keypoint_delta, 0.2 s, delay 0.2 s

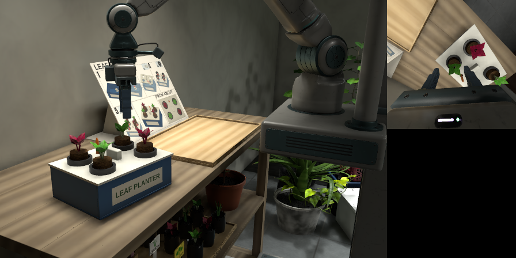R -170 223 921, 0 100 0, 27 0 -96, 61. Base. Camera 404, 0 28 96, 100 -1 0

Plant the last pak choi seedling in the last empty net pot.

R552454561486501547513501453 B500500500
